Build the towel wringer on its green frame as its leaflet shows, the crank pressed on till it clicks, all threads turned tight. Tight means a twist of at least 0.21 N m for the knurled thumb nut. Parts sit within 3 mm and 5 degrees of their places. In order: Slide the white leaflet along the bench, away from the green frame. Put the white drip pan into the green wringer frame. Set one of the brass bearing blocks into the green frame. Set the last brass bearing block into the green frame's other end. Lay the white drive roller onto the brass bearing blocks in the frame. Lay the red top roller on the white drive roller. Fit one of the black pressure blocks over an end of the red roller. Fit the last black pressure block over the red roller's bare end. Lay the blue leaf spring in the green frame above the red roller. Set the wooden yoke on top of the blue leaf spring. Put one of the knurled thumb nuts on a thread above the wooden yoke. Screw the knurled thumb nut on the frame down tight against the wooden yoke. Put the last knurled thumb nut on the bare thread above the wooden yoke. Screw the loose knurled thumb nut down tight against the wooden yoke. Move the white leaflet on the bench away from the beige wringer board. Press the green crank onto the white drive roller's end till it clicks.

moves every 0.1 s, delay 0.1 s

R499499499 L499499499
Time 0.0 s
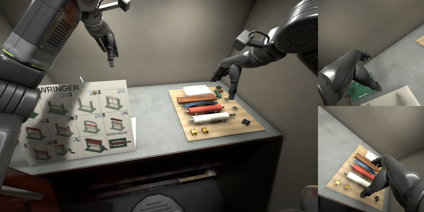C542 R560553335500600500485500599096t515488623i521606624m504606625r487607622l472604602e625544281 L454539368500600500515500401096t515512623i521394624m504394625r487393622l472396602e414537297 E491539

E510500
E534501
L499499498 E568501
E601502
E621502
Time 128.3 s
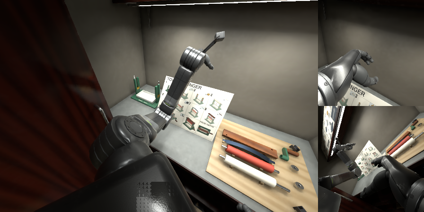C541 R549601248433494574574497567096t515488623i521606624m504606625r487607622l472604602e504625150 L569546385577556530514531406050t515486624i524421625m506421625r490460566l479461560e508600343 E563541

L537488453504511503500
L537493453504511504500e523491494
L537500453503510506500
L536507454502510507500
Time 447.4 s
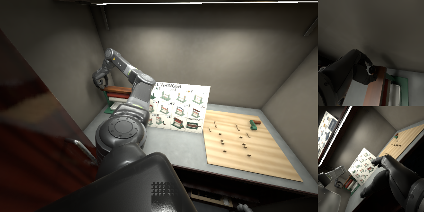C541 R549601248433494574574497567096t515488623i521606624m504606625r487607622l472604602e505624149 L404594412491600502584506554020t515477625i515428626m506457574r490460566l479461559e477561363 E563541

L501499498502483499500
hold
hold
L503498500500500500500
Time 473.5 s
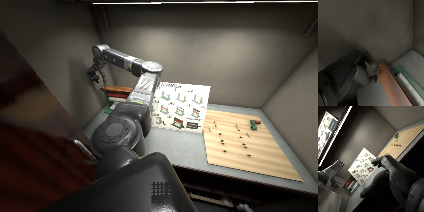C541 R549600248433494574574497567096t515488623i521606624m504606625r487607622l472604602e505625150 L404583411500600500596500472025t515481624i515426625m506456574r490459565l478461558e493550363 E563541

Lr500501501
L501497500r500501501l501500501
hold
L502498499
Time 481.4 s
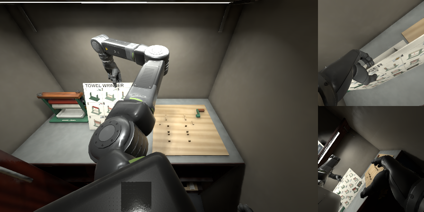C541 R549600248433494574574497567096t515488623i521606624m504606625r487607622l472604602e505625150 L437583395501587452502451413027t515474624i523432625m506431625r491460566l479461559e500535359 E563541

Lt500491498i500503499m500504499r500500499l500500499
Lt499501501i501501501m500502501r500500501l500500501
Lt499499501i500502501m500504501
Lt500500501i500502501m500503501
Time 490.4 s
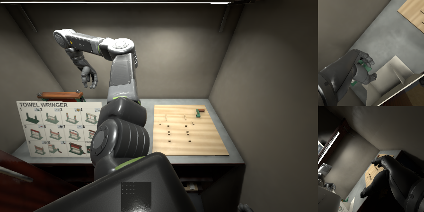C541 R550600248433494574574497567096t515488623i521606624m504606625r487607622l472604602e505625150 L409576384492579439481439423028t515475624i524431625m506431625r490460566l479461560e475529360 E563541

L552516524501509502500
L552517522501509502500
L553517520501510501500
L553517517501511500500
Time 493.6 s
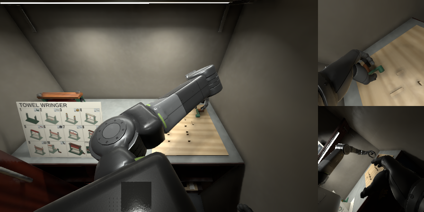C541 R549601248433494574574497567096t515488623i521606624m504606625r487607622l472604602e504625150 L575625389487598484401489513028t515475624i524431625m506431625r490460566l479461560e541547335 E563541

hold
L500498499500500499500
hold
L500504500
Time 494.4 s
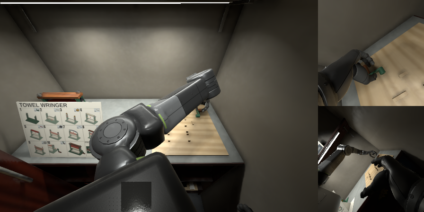C541 R549601248433494574574497567096t515488623i521606624m504606625r487607622l472604602e504625150 L575632389488598484401490512028t515475624i524431625m506431625r490460566l479461560e541552336 E563541

L499519499e500519500
L500512499500500499500
L500506499
hold
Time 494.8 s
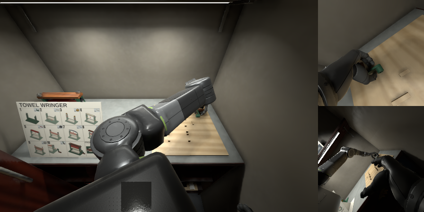C541 R549601248433494574574497567096t515488623i521606624m504606625r487607622l472604602e504625150 L575639389488598484401490512028t515475624i524431625m506431625r490460566l479461560e541557336 E563541

hold
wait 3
L500499498
hold
hold
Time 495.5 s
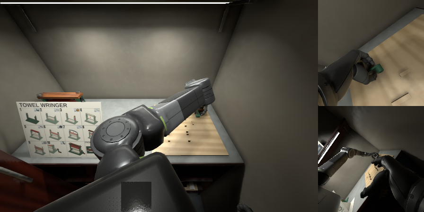C541 R549601248433494574574497567096t515488623i521606624m504606625r487607622l472604602e504625150 L575639389489598484401490512028t515475624i524431625m506431625r490460566l479461560e541557336 E563541

hold
Lt500497500i500503500m500503500
Lt500495500i500505500m500505500
Li500505500m500505500
Lt500496500i500506500m500505500
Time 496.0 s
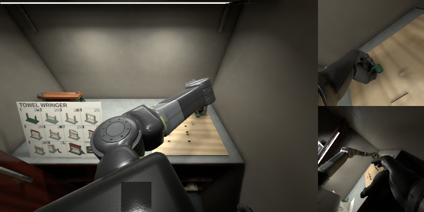C541 R549601248433494574574497567096t515488623i521606624m504606625r487607622l472604602e504625150 L575639389489598484401490512020t515471624i524435626m506436625r490460566l479461560e541557336 E563541

Lt500496500i500506500m500505500
Lt500496500i500506500m500505500
Lt500496500i500506500m500505500
Lt500496500i500506500m500505500
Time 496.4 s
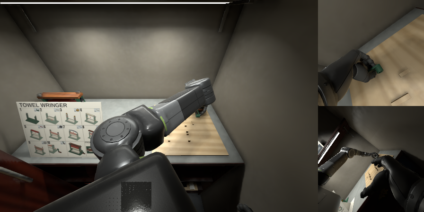C541 R549601248433494574574497567096t515488623i521606624m504606625r487607622l472604602e504625150 L575639389489598484401490512009t515466624i524442626m506442626r490460566l479461560e541557336 E563541

Lt500496500i500506500m500505500
Lt500495500i499502500m500506500
Lt500495499i499504499m500502499
Lt501485494i497509496m500506496r500500498l500499498
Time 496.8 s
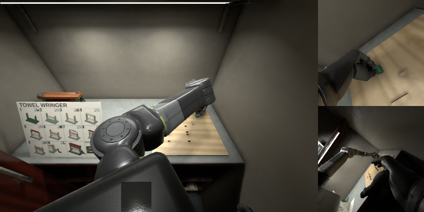C541 R549601248433494574574497567096t515488623i521606624m504606625r487607622l472604602e504625150 L575639389489598484401490512004t515465625i524445626m506446626r490460566l479461560e541557336 E563541

Lt503475489i497514494m499510493r500500497l501500497
Lt503472487i496515493m499512493l501500497
L500496499i497515494m499512494r500500497l501499497
L500484499r500500497l501500497
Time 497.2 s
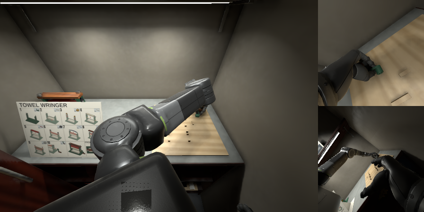C541 R549601248433494574574497567096t515488623i521606624m504606625r487607622l472604602e504625150 L575639389489598484401490512001t515463624i523447626m505447625r490460563l479461556e541557336 E563541

L500472499l500500498
L501467499m500513493r500500497l500500498
L500471499
L500481499t504473488m500514492r500499497l500499498
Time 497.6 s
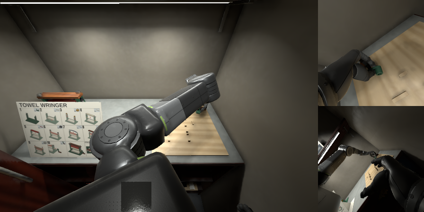C541 R549601248433494574574497567096t515488623i521606624m504606625r487607622l472604602e504625150 L575628389489598484401491512001t515462624i526448626m506445626r491460559l479460554e543550334 E563541

hold
hold
Lt504473488i494513494m495515492r499499499l500499499
hold
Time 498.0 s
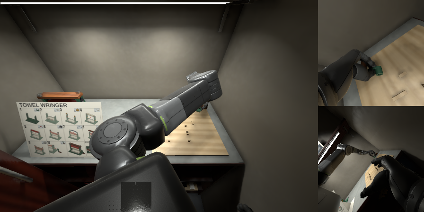C541 R549601248433494574574497567096t515488623i521606624m504606625r487607622l472604602e504625150 L575626389489598484401490512001t515462624i526448626m508445626r490459557l479459552e543549334 E563541

hold
Lt506473488m501514492r500499499l500499499
B494503500
B484508500
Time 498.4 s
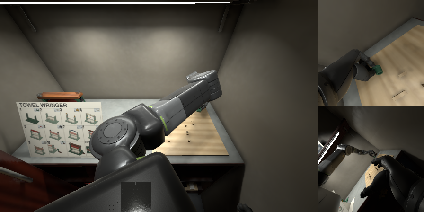C541 R549601248433494574574497567096t515488623i521606624m504606625r487607622l472604602e503625150 L574627389488598484401490512001t515462624i524447626m501447625r490458556l478458551e542549334 E563541

Li496516493r500499499 B473514499
B462519499
B453524499
B446527499
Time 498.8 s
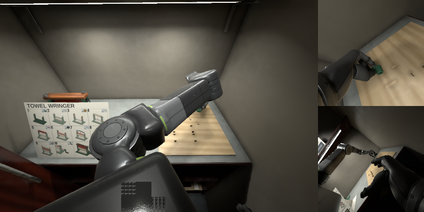C541 R548601248432494573574497568096t515488623i521606624m504606625r487607622l472604602e502624149 L574626389488598484401490512001t516463624i527448626m501447625r490457556l478458551e541548334 E563541

B442529499
R502500500 Lt502473487i492516492 B438531498
B438531498
B442529499
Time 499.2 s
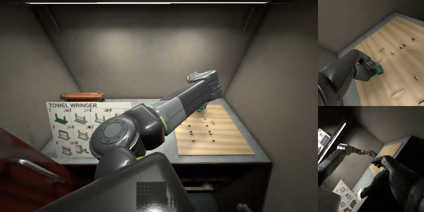C541 R549601248433494574574497567096t515488623i521606624m504606625r487607622l472604602e504625150 L575626389488598484401490512001t516464624i527448625m501447625r490457556l478458551e543549334 E563541

B447526499
B454523499
Lt502472488m504513492 B462519499
B473514500
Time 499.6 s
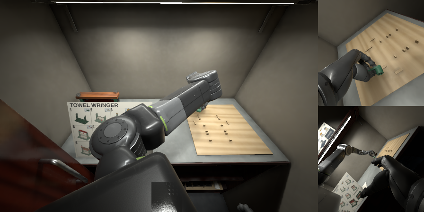C541 R550600248433494574574497567096t515488623i521606624m504606625r487607622l472604602e506625150 L576626389489598484401491512001t516464624i527449625m501448625r490457556l478458551e544549334 E563541

B484508500
hold
Li493516492m504514492
hold
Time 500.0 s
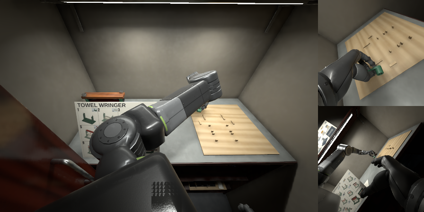C541 R550601248433494574574497567096t515488623i521606624m504606625r487607622l472604602e505625150 L576626389489598484401490512001t515464624i525448625m502448624r490457556l478458551e544549334 E563541

hold
Li500515493m502511493
Li501514494m501510494
Lt502472488i499515493m500509495
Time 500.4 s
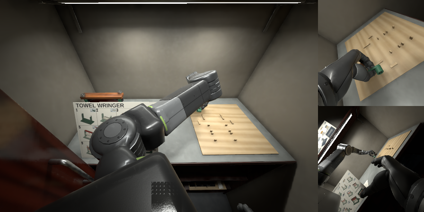C541 R549601248433494574574497567096t515488623i521606624m504606625r487607622l472604602e504625150 L575626389489598484401490512001t516464624i525448625m507447625r490457556l478458551e543549334 E563541

Li495516492m499510495
Li497516493m501512494
Li498515494
Li502514494m499510495
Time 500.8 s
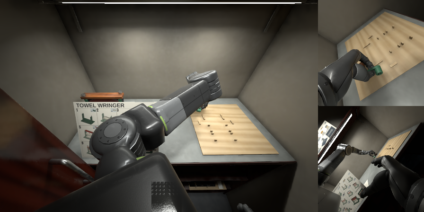C541 R549601248433494574574497567096t515488623i521606624m504606625r487607622l472604602e504625150 L575626389488598484401490512001t513463624i519448625m508447625r490457556l478458551e542549334 E563541

L493498500m497509495
L478496501498499499500
L462493503497498498500i496514493m497512493
L450492504496498497500t506473488m498514492
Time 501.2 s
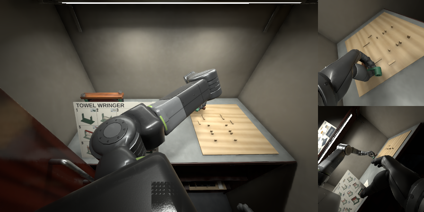C541 R549601248433494574574497567096t515488623i521606624m504606625r487607622l472604602e504625150 L567625390490598482401492511000t512462624i525449625m506445626r490457556l478458551e541547335 E563541

L444491504496498497500e484487516
L441492505495498497500e478488520
L442492505495499497500t507473488m501515491
L441492505495499497500
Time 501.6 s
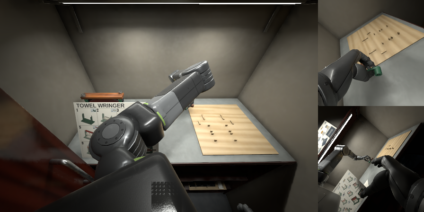C541 R549601248433494574574497567096t515488623i521606624m504606625r487607622l472604602e504625150 L545623392495597476400497509001t512463624i523448625m504446625r490457556l478458551e534543342 E563541

L441491504495498497500
L442491504495498497500
L442491504495498497500
L443491505495498497500e463501522
